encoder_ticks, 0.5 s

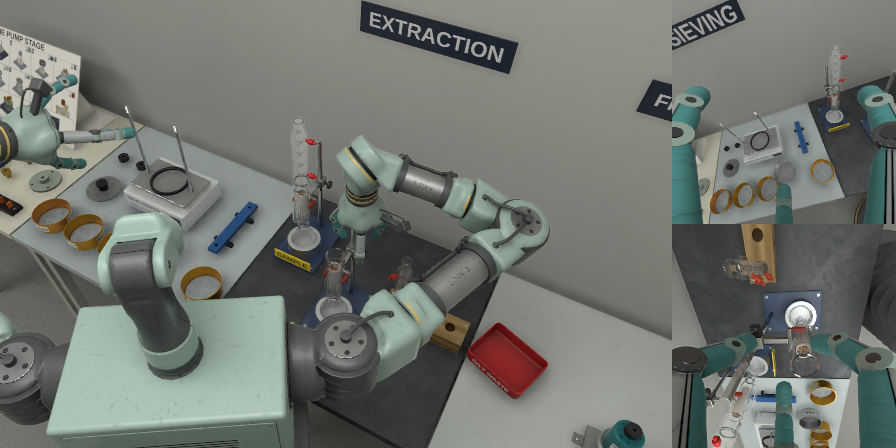R joints 89 61 -72 131 -131 129 90, 383 -281 321, 8 -3 -100, -40 91 -6, 59, tips 0 -38 146, 32 19 147, -33 19 147. L joints 92 56 -34 132 -124 101 -67, 442 182 596, 73 -52 -45, -49 -85 18, 142, tips 0 82 147, 71 -41 147, -71 -41 147. Torso joints 438. Base. Camera -303 -166 1177, 65 -6 -76, -8 -100 1
3064,2737,1224,3534,560,3520,3069,59,0,-38,146,32,19,147,-33,19,147,3096,2687,1658,3553,632,3202,1285,142,0,82,147,71,-41,147,-71,-41,147,438,0,0,2048

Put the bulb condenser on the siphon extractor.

2966,2889,1192,3523,438,3410,3100,60,0,-37,146,32,19,147,-33,19,147,3095,2687,1657,3552,632,3201,1284,142,0,82,147,71,-41,147,-71,-41,147,438,0,0,2048
